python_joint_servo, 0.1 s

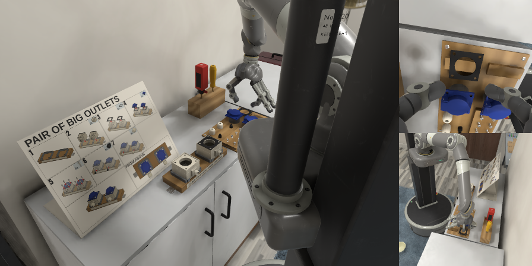R joints -16 65 -28 73 20 67 88, 712 37 70, -10 7 -99, -63 -78 1, 57, tips 0 -41 164, 30 122 159, 0 39 166, -30 125 157. Torso joints 780. Base. Camera -335 336 674, 81 -8 -58, -10 -99 -1
arm.servo_j([-0.281, 1.137, -0.497, 1.281, 0.354, 1.163, 1.529])
arm.gripper.move(0.057)
arm.move_thumb(0.000, -0.041, 0.164)
arm.move_index(0.030, 0.122, 0.159)
arm.move_middle(0.000, 0.039, 0.166)
arm.move_ring(-0.030, 0.125, 0.157)
torso.move(0.780)
base.move(0.000, 0.000, 0.000)

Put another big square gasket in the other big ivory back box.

arm.servo_j([-0.249, 1.199, -0.523, 1.176, 0.371, 1.195, 1.612])
arm.move_thumb(0.000, -0.042, 0.163)
arm.move_index(0.030, 0.126, 0.156)
